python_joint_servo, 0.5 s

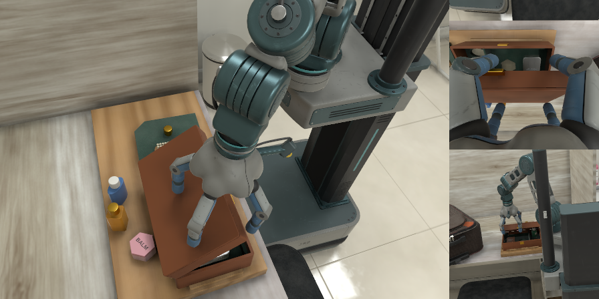R joints -56 7 12 121 8 41 -5, 414 375 170, 15 1 -99, 66 74 11, 125, tips 0 -73 157, 72 0 157, 0 72 158, -72 0 157. Torso joints 583. Base. Camera 503 662 698, -21 -59 -78, -96 27 5
arm.servo_j([-0.973, 0.124, 0.202, 2.108, 0.144, 0.720, -0.086])
arm.gripper.move(0.125)
arm.move_thumb(0.000, -0.073, 0.157)
arm.move_index(0.072, 0.000, 0.157)
arm.move_middle(0.000, 0.072, 0.158)
arm.move_ring(-0.072, 0.000, 0.157)
torso.move(0.583)
base.move(0.000, 0.000, 0.000)

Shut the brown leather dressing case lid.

arm.servo_j([-1.168, 0.078, 0.247, 2.422, 0.411, 0.204, 0.115])
arm.gripper.move(0.124)
arm.move_thumb(0.000, -0.072, 0.158)
arm.move_index(0.072, 0.000, 0.158)
arm.move_ring(-0.072, 0.000, 0.158)
